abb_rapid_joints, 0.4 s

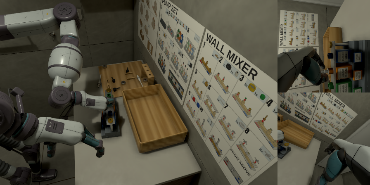R joints 61 60 -17 125 60 -99 38, 613 -354 1210, 1 0 -100, 100 0 1, 119, tips 21 -14 152, 30 130 154, 6 130 154. L joints 114 17 -115 114 28 -101 60, 694 8 1045, 42 70 -57, -89 45 -10, 10, tips 22 -37 153, 23 -80 155, 9 -54 92. Torso joints 515. Camera 765 -637 1711, 10 72 -69, 99 -11 2
T_ROB_R: MoveAbsJ [61.2,60.5,-16.8,124.6,60.4,-98.8,38.3], vmax, fine, tool0;
T_ROB_R: g_MoveTo 119.0;
T_ROB_R: Set_thumb [21.3,-13.7,151.9];
T_ROB_R: Set_index [29.9,129.7,153.6];
T_ROB_R: Set_middle [5.8,130.3,154.5];
T_ROB_L: MoveAbsJ [114.1,16.9,-115.4,113.6,27.7,-101.0,59.8], vmax, fine, tool0;
T_ROB_L: g_MoveTo 9.8;
T_ROB_L: Set_thumb [21.5,-36.7,153.3];
T_ROB_L: Set_index [23.1,-79.8,155.4];
T_ROB_L: Set_middle [8.8,-54.1,92.4];
Set_torso [514.8];

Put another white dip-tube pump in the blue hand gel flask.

T_ROB_R: MoveAbsJ [61.7,60.4,-16.8,124.7,60.5,-99.1,38.3], vmax, fine, tool0;
T_ROB_R: Set_thumb [21.2,-13.5,151.9];
T_ROB_R: Set_index [30.0,129.5,153.6];
T_ROB_R: Set_middle [5.7,130.2,154.5];
T_ROB_L: MoveAbsJ [115.6,24.3,-111.7,115.8,29.4,-95.9,61.3], vmax, fine, tool0;
T_ROB_L: g_MoveTo 1.9;
T_ROB_L: Set_thumb [21.6,-39.1,153.2];
T_ROB_L: Set_index [23.8,-76.3,155.3];
T_ROB_L: Set_middle [8.8,-54.1,93.5];
Set_torso [513.5];
